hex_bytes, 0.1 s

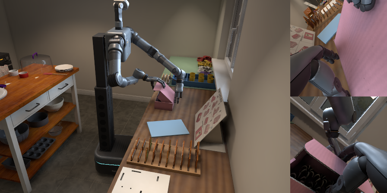R 135 746 1712, 47 87 -13, 85 -49 -20, 77, tips 17 0 124, 28 93 125, 6 93 125, -17 96 121. L 289 834 1686, 0 100 0, 13 0 99, 96, tips 18 13 122, 29 -106 123, 6 -107 125, -13 -40 67. Base. Camera 891, 1 44 90, 100 -2 0

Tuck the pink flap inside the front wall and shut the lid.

7FF80375C7A78038036D780D8CB7F37F979C8018007CD7FA8067DB7FF800800800800800800013800800800800800800800800800800800800800800800
